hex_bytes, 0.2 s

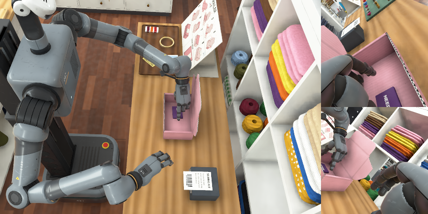R 39 1006 399, 38 86 33, 66 -51 56, 59, tips 17 9 124, 27 85 125, 6 85 124, -16 85 121. L 144 1115 734, 1 100 0, -18 0 98, 69, tips 17 12 122, 29 -104 124, 6 -44 75, -13 -40 66. Base. Camera 1991, 4 83 55, 100 -5 0

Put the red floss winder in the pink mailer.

8008008008008008006028008008008008008008008008008008008008898AC611800800800467800800800800800800800800800800800800800800800
